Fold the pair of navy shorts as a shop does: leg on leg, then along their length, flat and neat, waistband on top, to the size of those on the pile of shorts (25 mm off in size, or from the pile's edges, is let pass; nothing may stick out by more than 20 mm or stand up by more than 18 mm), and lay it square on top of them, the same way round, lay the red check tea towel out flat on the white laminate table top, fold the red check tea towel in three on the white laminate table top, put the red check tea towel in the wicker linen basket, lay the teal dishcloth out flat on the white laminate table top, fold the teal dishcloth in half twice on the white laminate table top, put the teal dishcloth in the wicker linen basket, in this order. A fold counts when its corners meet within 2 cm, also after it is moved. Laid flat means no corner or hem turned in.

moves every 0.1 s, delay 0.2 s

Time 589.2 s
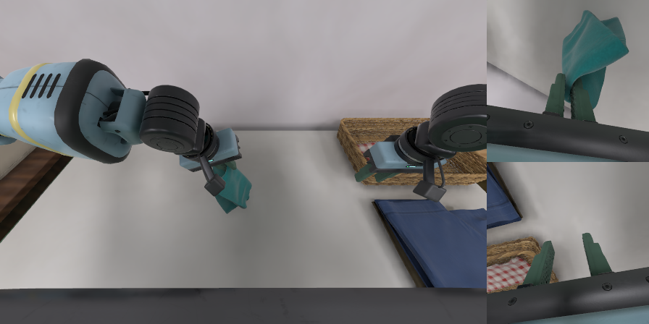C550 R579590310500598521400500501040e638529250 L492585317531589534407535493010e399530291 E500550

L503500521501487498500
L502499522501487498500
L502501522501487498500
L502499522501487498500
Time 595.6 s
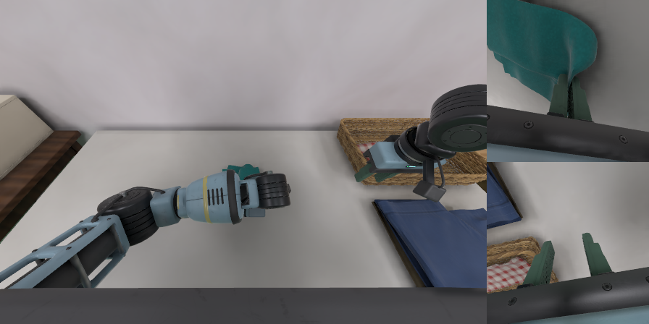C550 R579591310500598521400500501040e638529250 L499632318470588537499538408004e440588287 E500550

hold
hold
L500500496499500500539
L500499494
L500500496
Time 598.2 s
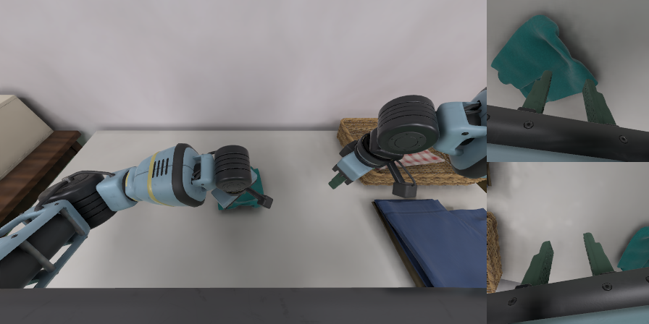C550 R564598313500599516414508450043e630527265 L494618313501597523425516436043e420579291 E500550

R497501500500498500500
hold
hold
R496502500500496500500 L498499501499508500500
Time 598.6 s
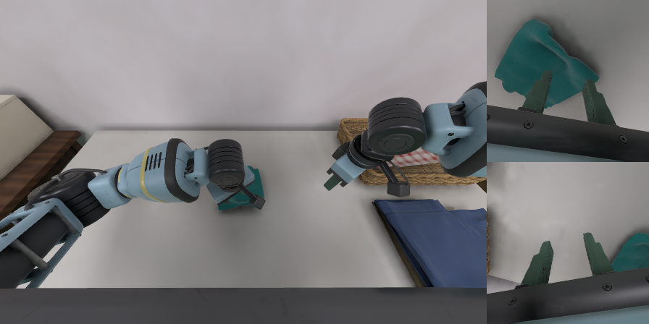C550 R562599313500599516418509443043e627527268 L493617313504598520417514446043e417577291 E500550

R492504501500492500500e495496505 L496499501499516500500
R490505501500491500500e493497507 L495498501499518500500
R490505500499491500500 L495499500499519500500
R490506499499491500500 L495499500498519500500
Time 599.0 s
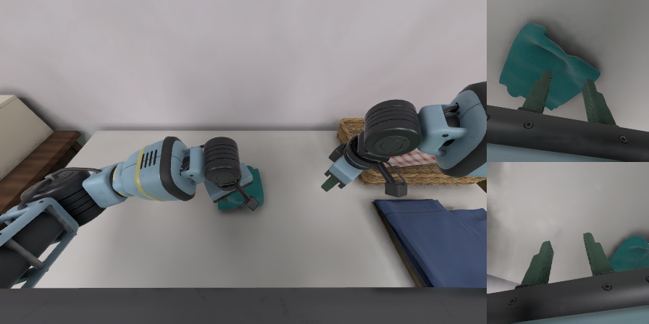C550 R560600313499599516423509437043e626527269 L492617313507598518410514459043e415576291 E500550

R489505500500491500500 L495498501499519500500
R488506500500490500500 L495499501499518500500
R487506501500490500500 L495499500499518500500
R487506501500491500500 L495499500499518500500e491492500
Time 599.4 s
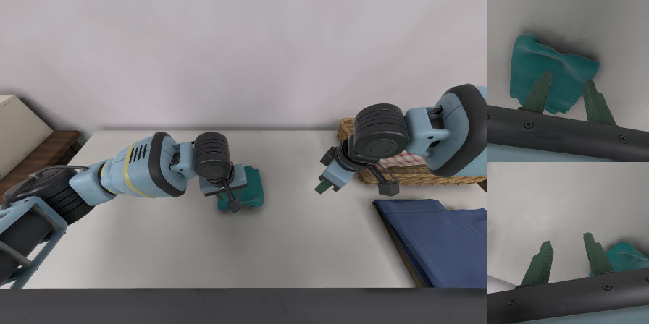C550 R555602313497599515432509427043e624527272 L490616314511598514402513485043e410574290 E500550

R488506500500491500500 L494500500499519500500
R488506499500491500500 L495500499499519500500
R488506500500491500500 L495500499498518500500
R488506500499491500500 L495499499498518500500
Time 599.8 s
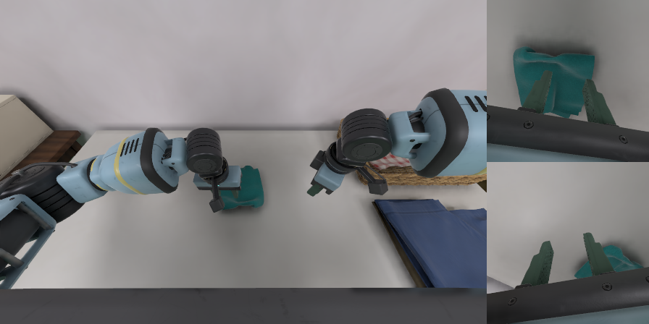C550 R550605313495599514443509418043e621528275 L488616314515598509402513513043e407571290 E500550

R488506500499490500500 L494500500499519500500
R488506500500491500500 L494500500501519501500
R488505499500492500500 L494500499502518501500
R488505499500493500500e489498508 L495500499502518501500
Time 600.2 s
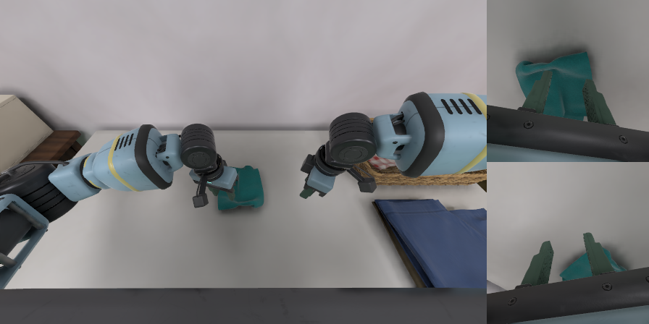C550 R545607313493599512455508411043e617529279 L485616313516599503409514539043e404570289 E500550

R488505500500493500500e492500507 L495500500503519502500
R488505500501493500500e491502507 L495500500504519502500
R489506499500493500500e493502506 L494501499504518501500
R488504500501493501500 L495499500504518501500
